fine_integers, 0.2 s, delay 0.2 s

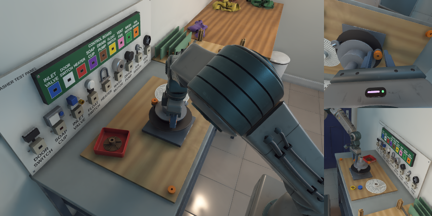R 504 -128 960, 0 0 -100, -40 92 0, 34. Base. Camera 275 358 1527, 36 -63 -69, -85 -53 4
50429,-12845,96015,-6436,30740,-6,3415,0,0,0

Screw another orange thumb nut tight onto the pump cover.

50438,-12811,96048,-20230,24025,-17,3415,4,-1,3
